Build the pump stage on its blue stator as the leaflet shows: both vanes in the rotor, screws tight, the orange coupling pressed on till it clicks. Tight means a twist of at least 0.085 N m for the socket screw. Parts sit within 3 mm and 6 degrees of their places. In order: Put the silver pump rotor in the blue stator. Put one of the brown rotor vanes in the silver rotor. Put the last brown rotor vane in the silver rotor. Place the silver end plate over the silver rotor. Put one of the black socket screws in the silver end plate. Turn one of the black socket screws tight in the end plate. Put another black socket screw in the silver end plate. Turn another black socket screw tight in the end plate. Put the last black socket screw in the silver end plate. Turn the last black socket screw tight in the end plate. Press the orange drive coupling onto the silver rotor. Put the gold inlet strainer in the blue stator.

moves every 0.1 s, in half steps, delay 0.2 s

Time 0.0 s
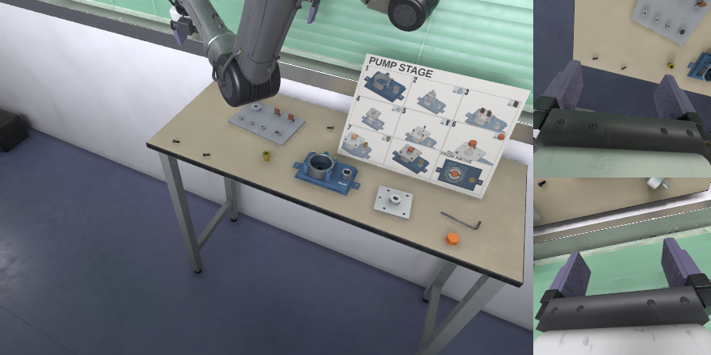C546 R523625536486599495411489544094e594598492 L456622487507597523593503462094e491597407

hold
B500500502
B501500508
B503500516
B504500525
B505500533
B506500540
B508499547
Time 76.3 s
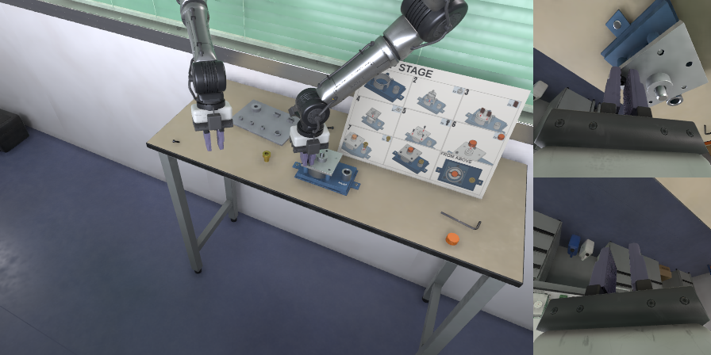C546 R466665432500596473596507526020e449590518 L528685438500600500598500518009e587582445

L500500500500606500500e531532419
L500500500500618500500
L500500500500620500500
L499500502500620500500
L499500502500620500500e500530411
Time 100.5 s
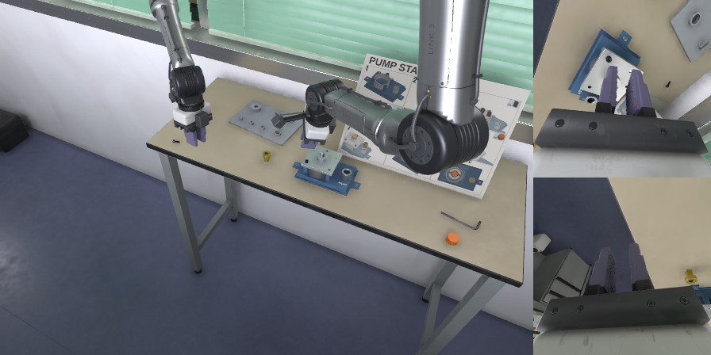C546 R448680456500599487560511580020e426581519 L528667440485596525497474596016e569595359

R448542568512446501500
R461528549510462503500
R483514524506480502500
R495506509
hold
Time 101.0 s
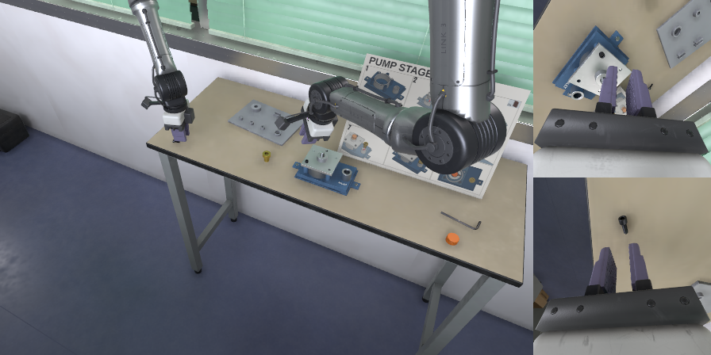C546 R433692475500600499513501599020e416577515 L527665440482594529485468593016e573594359

R501500498500500500500
R501502498
R502514499
R504528501
R504532499
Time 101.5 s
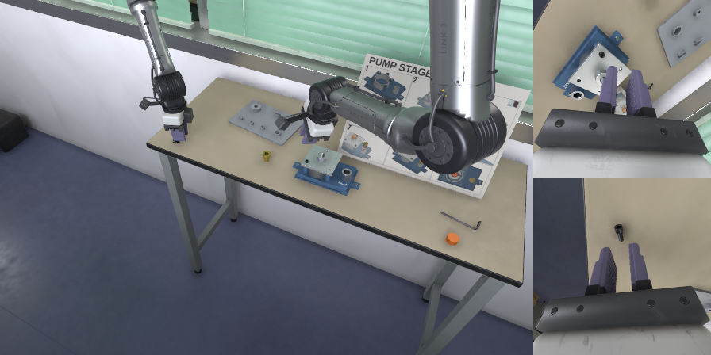C546 R433693476500600500509500600020e416577514 L527665440482594529485468593016e573594359

R500526500500502500500
R500514500
hold
hold
R500500500
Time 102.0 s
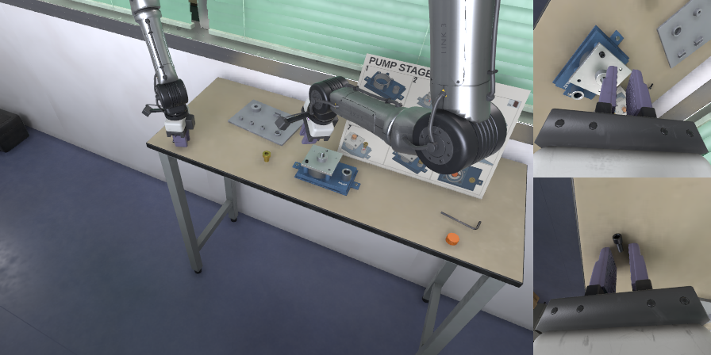C546 R433699476500600500510500599020e419581511 L527665440482594529485468593016e573594359

R500500500500500500480 L501500498500500500503
hold
L500500500
hold
hold
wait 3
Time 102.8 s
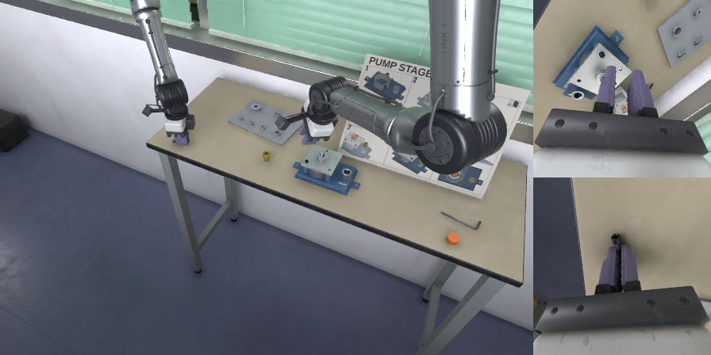C546 R433699476500600500510500599004e419581511 L527665440482594529485468593019e573594359

R500498500 L498500499501498498500
R502490499498496499500 L492496498502484494500
R506480493496492499500 L481492493505466491500
R519468484488478497500 L472488490511444484500
R533458470480462497500 L463486485512428480500
R547456457471444500500 L458484486512420478500
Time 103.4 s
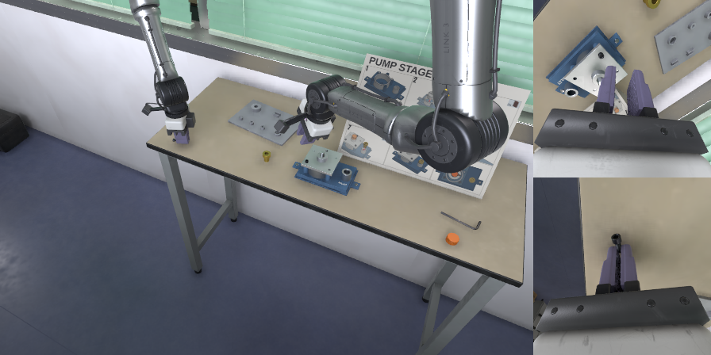C546 R434696475500600498506502600003e418580512 L525664439482594529469467589019e574594360

R558458448464434502500 L460484487514420479500
R566460442459428505500 L458482486514420479500
R567458440456428509500 L458482486514418479500
R566458442454428514500 L458484486516418480500
R566460442453430520500 L459484484516418480500
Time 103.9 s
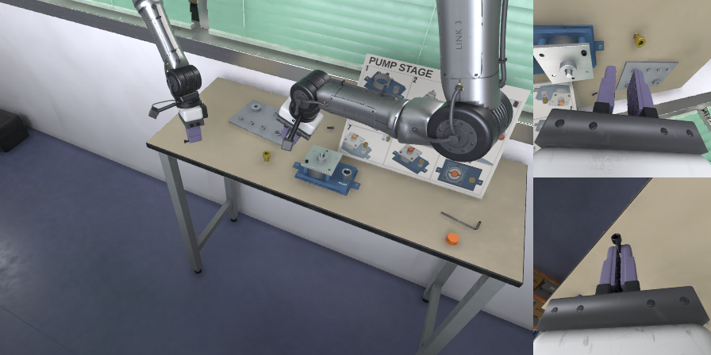C546 R448685462507596471454529584003e416576516 L514659435480594527414470542019e581595368

R565460439451434526500 L459484484516420481500
R566458442450436530500 L458482488516420481500
R566456442451440534500 L458484486516420481500
R564456443450444538500 L459484484516420481500
R558460448454452537500e575518527 L464486486515428483500
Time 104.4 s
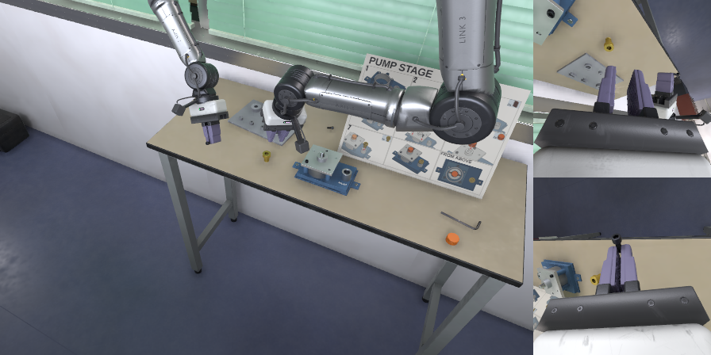C546 R465675448515579441411537527003e423578520 L504655432478594526406486470019e585597381

R549466458459460534500e576516525 L470488489514438485500
R544470460462466533500e546516507 L470488489512442487500
R547468457461466537500e513518483 L464486488514434485500
R548464455460468539500 L462484487516428486500
R539470463466476532500 L466486488514438487500
